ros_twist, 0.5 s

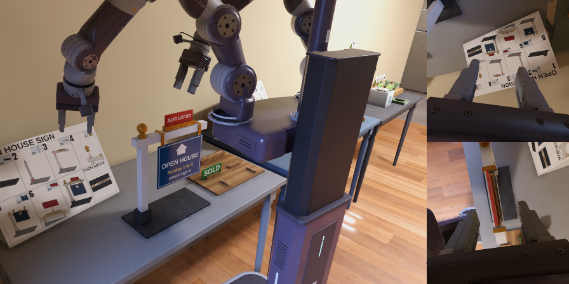R 288 202 454, -7 44 -90, 99 14 0, 60. L 231 575 405, 41 2 -91, 28 95 14, 56. Base. Camera -633 802 746, 71 -57 -40, -60 -80 6

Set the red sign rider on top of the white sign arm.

right_twist: {linear: {x: 0.009, y: -0.013, z: 0.027}, angular: {x: 0.00, y: 0.00, z: 0.00}}
right_gripper: {position: 0.060}
left_twist: {linear: {x: 0.000, y: 0.000, z: 0.000}, angular: {x: 0.00, y: 0.00, z: 0.00}}
left_gripper: {position: 0.056}
cmd_vel: {linear: {x: 0.000, y: 0.000}, angular: {z: 0.000}}
